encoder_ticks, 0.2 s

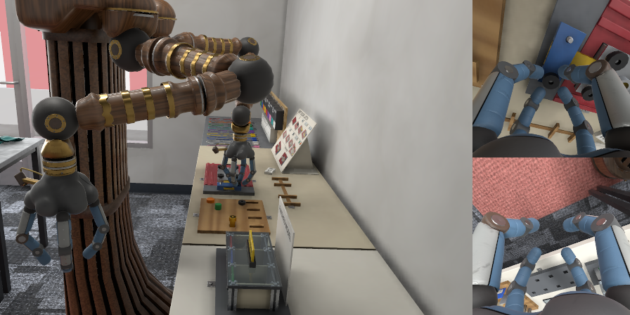R joints 37 86 103 122 100 81 0, 48 -721 198, 0 0 -100, 94 34 0, 60, tips 0 -40 179, 40 0 179, 0 40 179, -40 0 179. L joints 35 94 -134 129 -118 55 -101, 441 148 57, 1 1 -100, -92 38 0, 39, tips 0 29 179, 29 -1 179, -1 -29 179, -29 1 179. Torso joints 466. Base. Camera 349 -1459 644, 5 96 -29, 100 -3 5
2471,3032,3223,3432,3188,2969,2045,60,0,-40,179,40,0,179,0,40,179,-40,0,179,2447,3115,527,3516,700,2677,901,39,0,29,179,29,-1,179,-1,-29,179,-29,1,179,466,0,0,2048

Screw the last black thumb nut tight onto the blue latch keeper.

2472,3031,3223,3432,3188,2969,2046,60,0,-39,179,40,0,179,0,40,179,-40,0,179,2448,3127,536,3525,713,2680,903,44,0,32,179,31,0,179,0,-32,179,-32,0,178,466,0,0,2048
